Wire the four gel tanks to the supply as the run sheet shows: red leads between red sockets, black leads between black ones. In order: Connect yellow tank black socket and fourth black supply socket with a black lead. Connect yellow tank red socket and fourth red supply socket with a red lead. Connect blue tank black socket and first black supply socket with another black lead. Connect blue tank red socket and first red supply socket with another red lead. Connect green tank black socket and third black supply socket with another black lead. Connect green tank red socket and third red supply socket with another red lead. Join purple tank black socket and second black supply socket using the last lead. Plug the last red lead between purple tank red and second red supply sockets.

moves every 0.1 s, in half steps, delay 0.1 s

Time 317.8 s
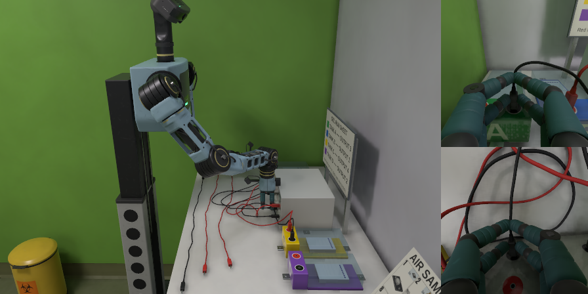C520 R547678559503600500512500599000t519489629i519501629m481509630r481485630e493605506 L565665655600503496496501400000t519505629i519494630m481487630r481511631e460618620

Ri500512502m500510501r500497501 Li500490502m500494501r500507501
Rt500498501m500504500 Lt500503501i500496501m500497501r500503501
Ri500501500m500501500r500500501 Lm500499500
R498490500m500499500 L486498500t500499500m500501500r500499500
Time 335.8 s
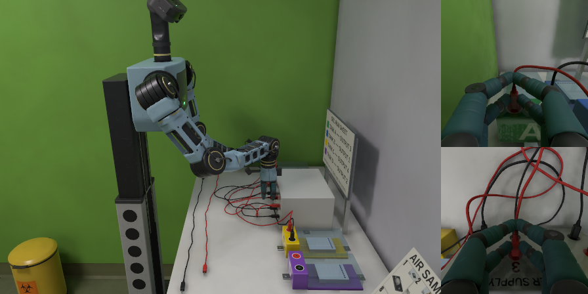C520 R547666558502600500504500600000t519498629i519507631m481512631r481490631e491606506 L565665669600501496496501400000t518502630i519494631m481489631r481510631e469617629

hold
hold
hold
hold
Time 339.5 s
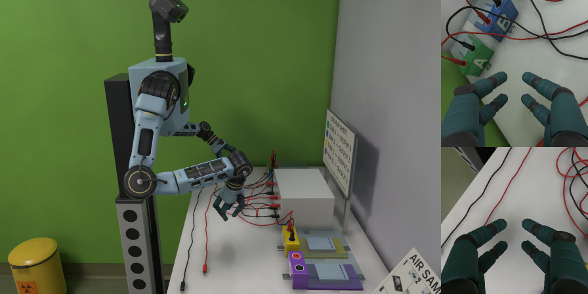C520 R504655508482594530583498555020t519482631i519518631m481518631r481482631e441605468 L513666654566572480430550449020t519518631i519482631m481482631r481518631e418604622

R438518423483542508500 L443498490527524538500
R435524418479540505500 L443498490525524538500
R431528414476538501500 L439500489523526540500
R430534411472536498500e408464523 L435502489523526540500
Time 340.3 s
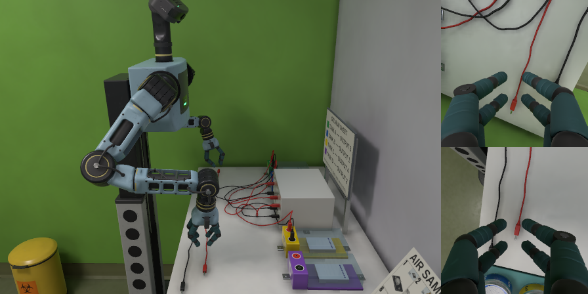C520 R483664481490598516599508514020t519482631i519518631m481518631r481482631e414593471 L493667651525596491404524483020t519518631i519482631m481482631r481518631e410597627

R434552424475522488500 L427530488515524534500
R448546438481516489500 L437532489512520528500
R462538454487512492500 L449532491509516521500
R476526470491508495500 L465526493
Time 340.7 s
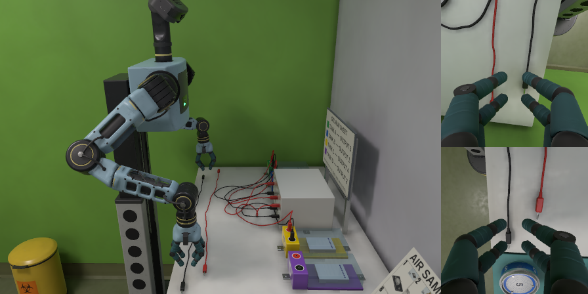C520 R472672468497600504600503500020t519482631i519518631m481518631r481482631e404587477 L480672649506600498400506498020t519518631i519482631m481482631r481518631e407594628

L480516497501506508500
R495506493
L498502500500502502500
hold
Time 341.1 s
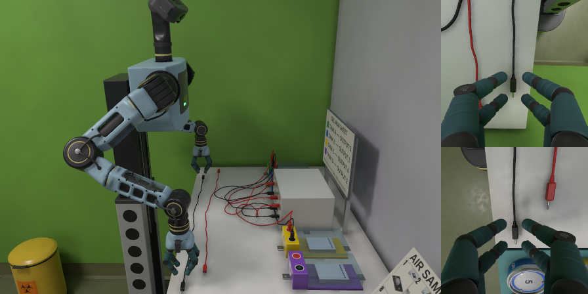C520 R469675464500600500600500496020t519482631i519518631m481518631r481482631e402586479 L475675648500600500400500503020t519518631i519482631m481482631r481518631e407593629

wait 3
R502500502 L502502502
R503500505 L503502505
R505500505 L505502505
hold
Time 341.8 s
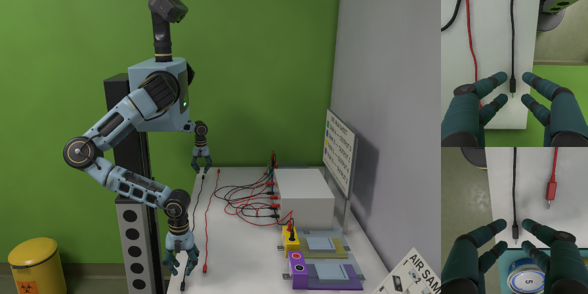C520 R469675464500600500600500496020t519482631i519518631m481518631r481482631e402587479 L475675648500600500400500503020t519518631i519482631m481482631r481518631e407593629

hold
hold
hold
R500514500500498500500 L502514500
R500528500500496500500 L502530500
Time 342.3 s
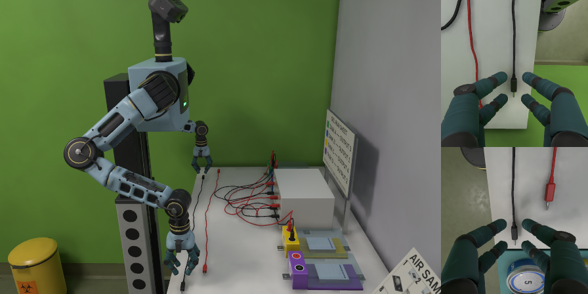C520 R469675464500600500600500496020t519482631i519518631m481518631r481482631e403587479 L476675648500600500400500503020t519518631i519482631m481482631r481518631e407593629

R500542498500494500500 L502544498
R500548500500494500500 L502550498
R500546500 L502546498
R500538500 L502538500
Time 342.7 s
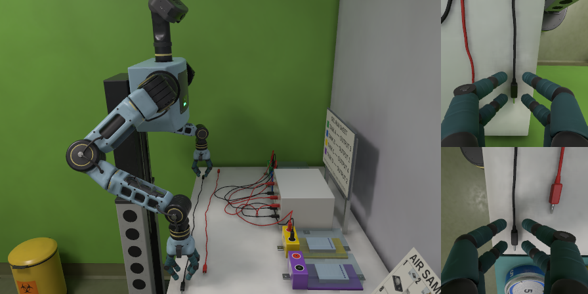C520 R469680464500600500600500498020t519482631i519518631m481518631r481482631e404589479 L476680648500600500400500503020t519518631i519482631m481482631r481518631e409595629

R500528500 L502530500
R500520500 L502522500
R500514502 L500514500
hold
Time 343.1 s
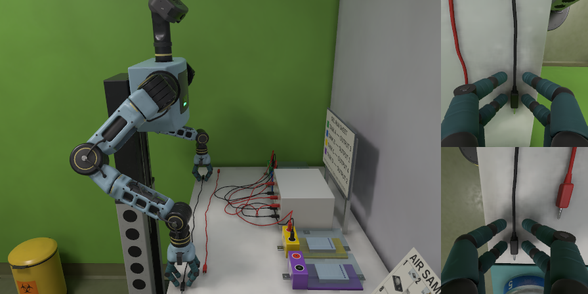C520 R469686464500600500600500500020t519482631i519518631m481518631r481482631e406591479 L476686648500600500400500503020t519518631i519482631m481482631r481518631e410597629

Li500499500
Rt500505500i500495500m500495500r500505500 Lt500495500i500504500m500505500r500495500
hold
Rt500505500i500495500m500495500r500505500 Lt500495500i500504500r500495500
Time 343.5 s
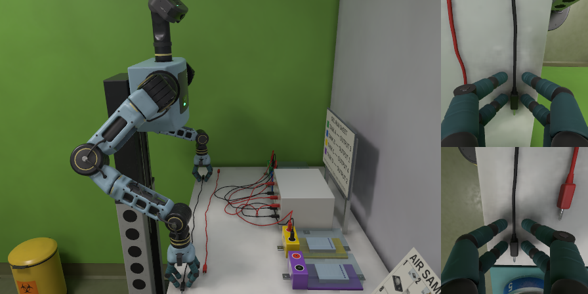C520 R469687464500600500600500500016t519484631i519516631m481516631r481483631e406591479 L476686648500600500400500504016t519516631i519484631m481484631r481516631e410597629

Rt500505500i500495500m500495500r500505500 Lt500495500i500504500m500505500r500495500
Rt500505500i500495500m500495500r500505500 Lt500495500i500504500m500505500r500495500
Rt500505500i500495500m500499500r500501500 Lt500495500i500504500m500499500r500500499
Rt500505500i500495500r500500499 Lt500495500i500504500m500499500
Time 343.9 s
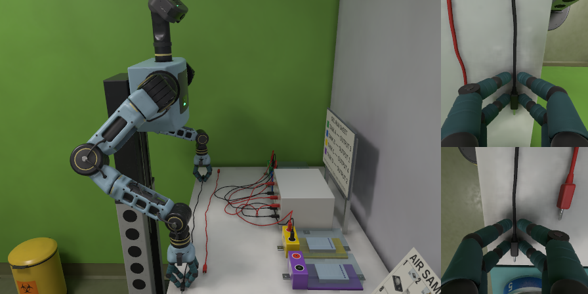C520 R469686464500600500600500500004t519491631i519511631m481513632r481487632e406591479 L476686648500600500400500504005t519510631i519488631m481487631r481513632e410597629

Rt500505500i500495500 Lt500495500i500504500
Rt500505500i500495500 Lt500495500i500504500
Rt500506500i500494500 Lt500495500i500505500r500501500
Rt500505499i500493499r500499500 Lt500494500i500506500
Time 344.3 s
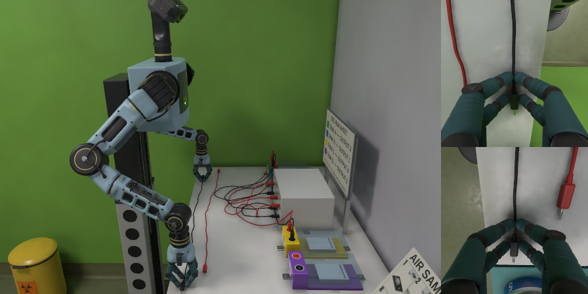C520 R469686464500600500600500500000t519493632i519509632m481513631r481486631e406591479 L476686648500600500400500504000t519507632i519490632m481485631r481514630e410597629

Rt500509495i500486493m500488495r500511496 Lt500494499
R502506500t500522486i500468479m500469482r500530484 Lt500490495i500513494m500512496r500490497
Rt500532476i500455461m500457466r500542468 Lt500477486i500532480m500531483r500471485
Rt500535474i500453457m500455462r500544464 Lt500467476i500544462m500543467r500458469
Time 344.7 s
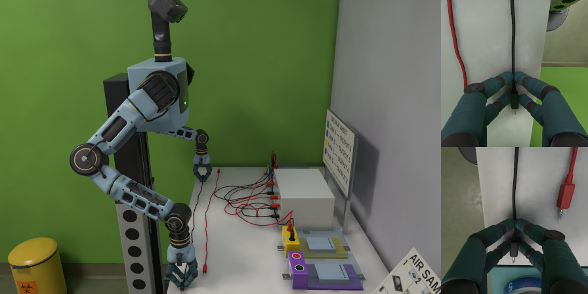C520 R469686464501600500600500500000t519494632i519508632m481511631r481488630e406591479 L476686648500600499400500504000t518506632i519491632m481488631r481513630e410597630

Rt500534474i500454457m500456462 Lt500465473i500546457m500544462r500457464
R500500500i500456459
R500494502t500532476 L502498500i500545458m500543463
R502482502 L500486498t500469476i500544459
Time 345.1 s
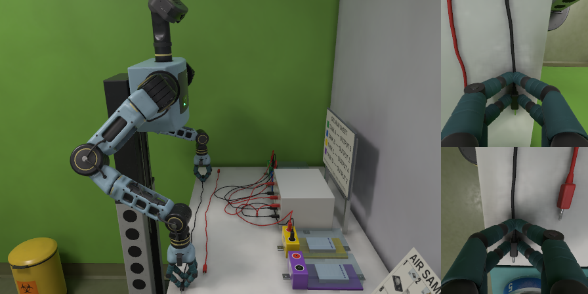C520 R469687464500600500600500500000t519496630i519506631m481510630r481488630e406591479 L476686648500600500400500504000t519503631i519493631m481489630r481511630e410597629

R501466506 L501468496
R501452510 L501452492
R500444514 L499444490
R500446514 L502446488
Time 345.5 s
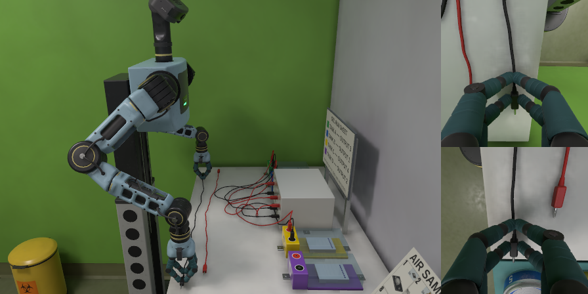C520 R469681465500600500600500500000t519496630i519506631m481510630r481488630e405589479 L476681647500600500400500503000t519503631i519493631m481489630r481511630e409596629

R501460510 L501462490
R501478506 L501478494
hold
hold
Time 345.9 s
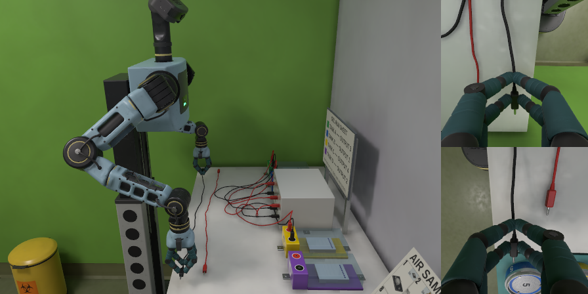C520 R469675467500600500600500500000t519496630i519506631m481510630r481488630e402586479 L476675646500600500400500503000t519503631i519493631m481489630r481511630e407593628

hold
hold
R520484501503504496500 L512488490498506502500e504506499
R542468500505510493500 L524474475494514501500
R569454500508518487500 L540460459490522503500
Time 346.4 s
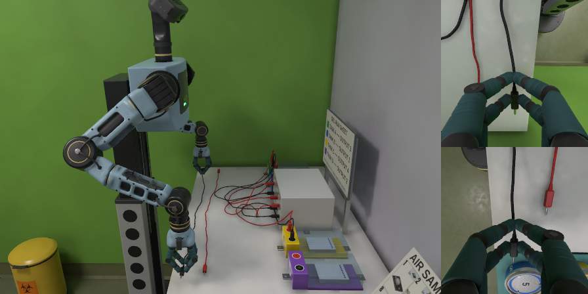C520 R470675467500600500600500499000t519496630i519506631m481510630r481488630e402586479 L476675645500600500400500504000t519503631i519493631m481489630r481511630e407593628

R587450498509526481500 L550454448486528502500
R593458497512532475500 L559452440484532502500
R595466497512536471500 L562452436482536501500
R587478498514538470500 L564458434482538499500
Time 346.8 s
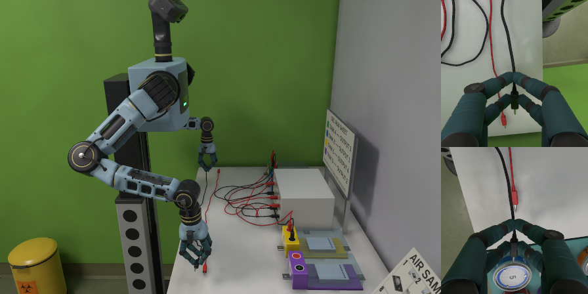C520 R482667466509599504599491487000t519496630i519506631m481510630r481488630e405590479 L483668638499600494402500517000t519503631i519493631m481489630r481511630e410596631

R581486499515538468500 L564464436482538499500
R573492498515538468500 L559472438482538497500
R567494499515536466500 L557478441484540496500
R561494499515536466500 L555482443487540494500
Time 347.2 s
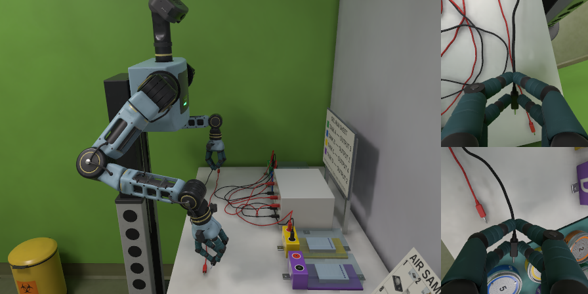C520 R497664466529595508590476463000t519497630i519506631m481510630r481488630e409596483 L494661626496599484408503540000t519503631i519493631m481489630r481511630e418603636

R557494498513536463500 L552486445489542492500
R555494498513534463500 L550488446491542493500
R553494497514534462500 L546490448493540491500
R553492497516532462500 L543492450495540491500e554524506
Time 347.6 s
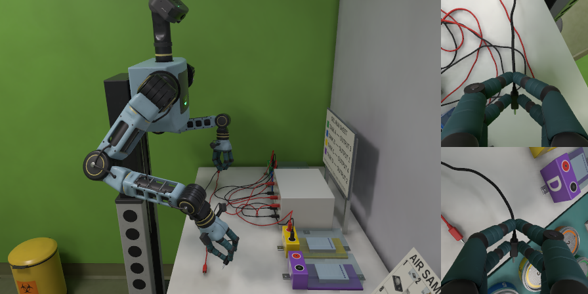C520 R507663466549587508575463445000t519497630i519506631m481510630r481488630e411601490 L502659617495598480420509560000t519503631i519493631m481489630r481511630e427608639

R551490497516532462500 L543494450497540490500
R549490497517530462500 L542498449499542490500
R549490497518528460500 L542498449501542490500
R549488497520526460500 L540500449503540490500
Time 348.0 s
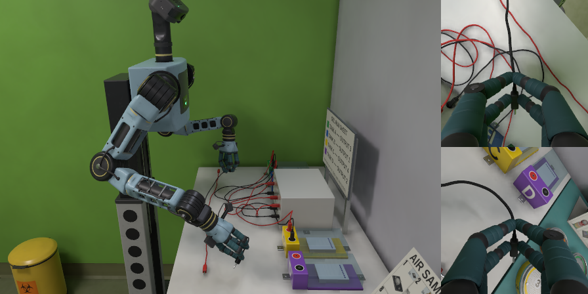C520 R514662465565576506558456431000t519497630i519506631m481510630r481488630e413604497 L508658609496598479434513574000t518503630i519493631m481489630r481511630e436612640

R551488497520526458500 L540500447504540488500
R551486497522524459500 L540502447506540489500
R553486495524522459500e531522525 L540500445508540489500
R555484496526520459500 L541500441510540489500
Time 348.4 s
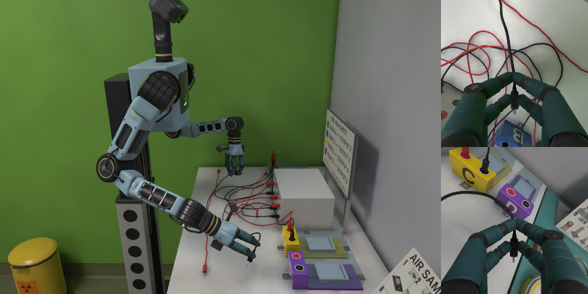C520 R524659464582557503534454418000t519497630i519506631m481510630r481488630e416607501 L515658600497599484456514589000t518503630i519493631m481489630r481511630e446615640

R557482496528518460500 L541500437509540491500
R559482496528518460500 L544500433511540491500
R559480494530516462500 L547502428511540491500
R563482495532514462500 L553512425511540491500
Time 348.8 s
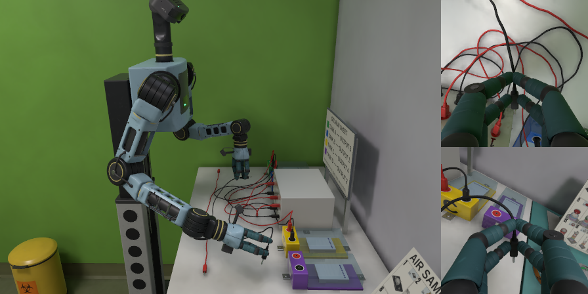C520 R533657464593537501516462409000t519497630i519506631m481510630r481488630e422611505 L522658590499600490477509597000t518503630i519493631m481489630r481511630e457617637

R567484495533512464500 L559524424511538493500
R571492496535512465500 L562548434511536493500
R574502494537512467500 L562568448511532493500
R567510495534510471500 L553578465507524495500
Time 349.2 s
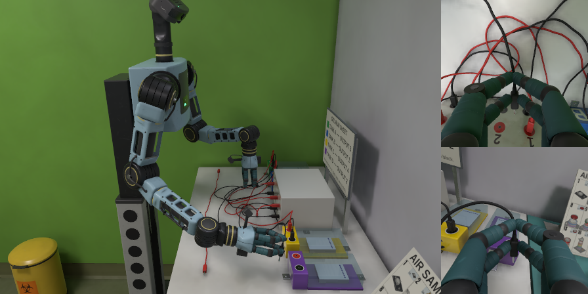C520 R543654462598520500505475403000t519497630i519506631m481510630r481488630e434615508 L530662579501600496496504600000t518503630i519493631m481489630r481511630e471617630

R559514496532508474500 L545576480505516497500
R549518499523506481500 L532564490
R538518499516506488500 L521548497
R526512500 L510528499
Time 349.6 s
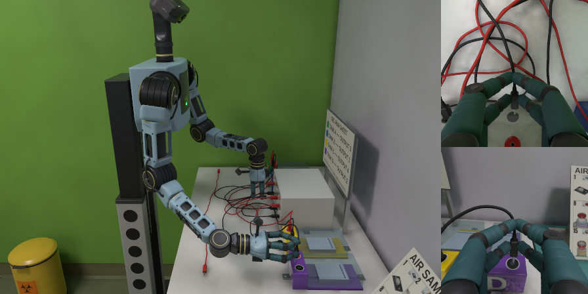C520 R554657461600504497497494400000t519497630i519506631m481510630r481488630e448618509 L539675574502600500507499600000t518503630i519493631m481489630r481511630e479615625

L504514503
hold
hold
hold
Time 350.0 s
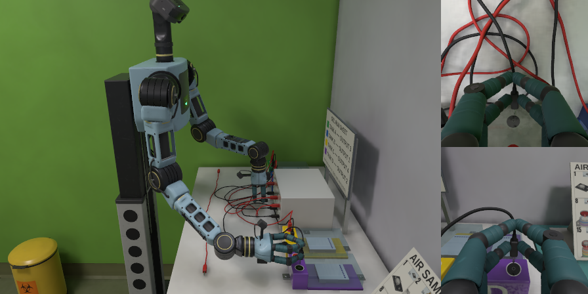C520 R557658461600503495496496400000t519497630i519506631m481510630r481488630e453618508 L540678574503600500507500600000t518503630i519493631m481489630r481511630e480615624

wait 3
R496498501 L496498501
hold
hold
R496498501
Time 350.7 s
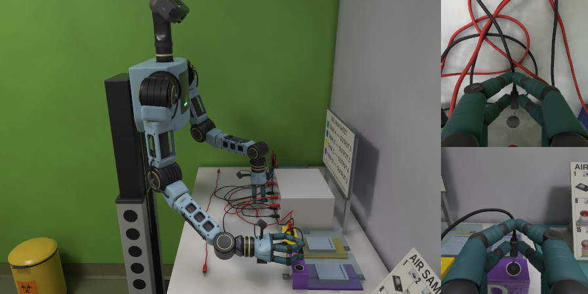C520 R557658461600503496496496400000t519497630i519506631m481510630r481488630e453618508 L539678575503600500507500600000t518502630i519493631m481489630r481511630e479615624

hold
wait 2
R498506502 L505498497
R500512500 L511496493
R500516500 L519496493
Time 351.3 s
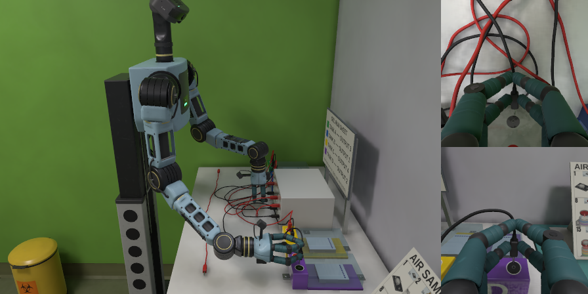C520 R556658461600503496496496400000t519497630i519506631m481510630r481488630e452618508 L540678574503600500507500600000t518502630i519493631m481489630r481511630e480615624

R500518500 L521496495
R498516500 L521498497
R498514502 L516498500
R496512501 L514500502
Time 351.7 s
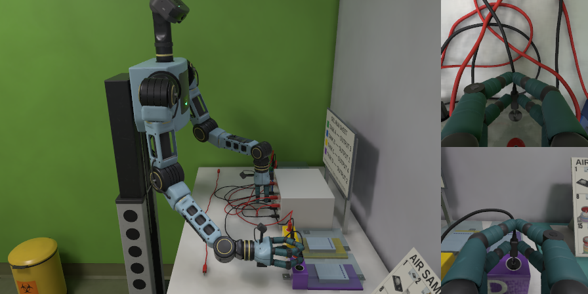C520 R557661461600503496496496400000t519497630i519506631m481510630r481488630e454618507 L543677573503600500507500600000t518502630i519493631m481489630r481511630e482614622

R496510501 L512498502
hold
R498504502
hold
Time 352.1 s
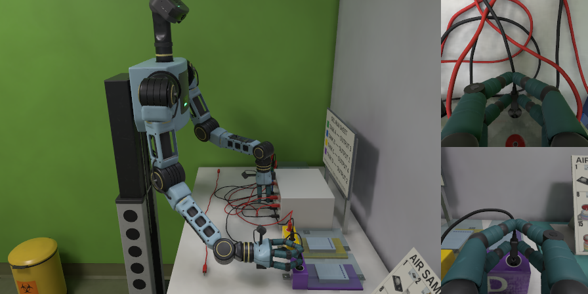C520 R556663461600503496496496400000t519497630i519506631m481510630r481488630e456618507 L545677573503600500507500600000t518502630i519493631m481489630r481511630e484613621

hold
hold
R498510500 L508500499
R496516501 L516498500
R496524501 L524498499
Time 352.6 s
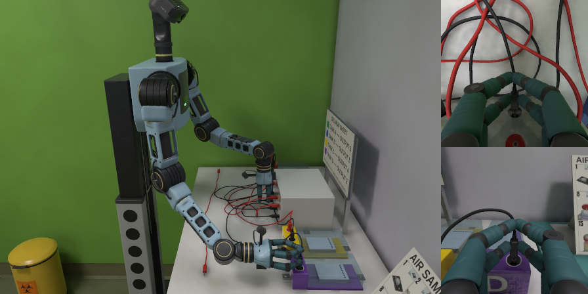C520 R556663461600502496496496400000t519497630i519506631m481510630r481488630e456618507 L545677573503600500507500600000t518502630i519493631m481489630r481511630e484613621

R498528502 L526498500
R498530502 L529498498
R498532502 L529500498
R500530500 L527500498
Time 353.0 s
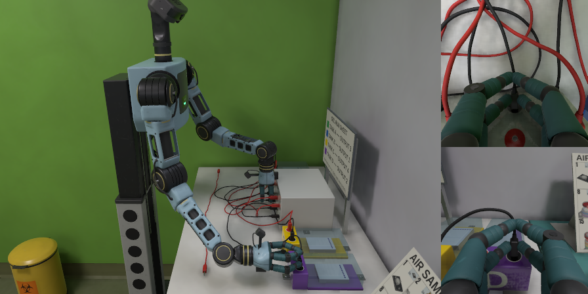C520 R556666461600501496496496400000t519497630i519506631m481510631r481488630e458618505 L548677573502600500507500600000t519502630i519493631m481489630r481511630e487612620

hold
hold
hold
hold
R500508500 L508500499
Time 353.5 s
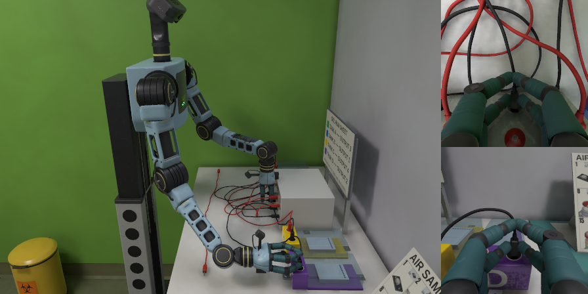C520 R556666461600500496496495400000t519497630i519506631m481510631r481488630e460617504 L548677573502600500507500600000t519502630i519493631m481489630r481511630e488611619

R500494500 L494500499
R500492500 L492500499
hold
hold
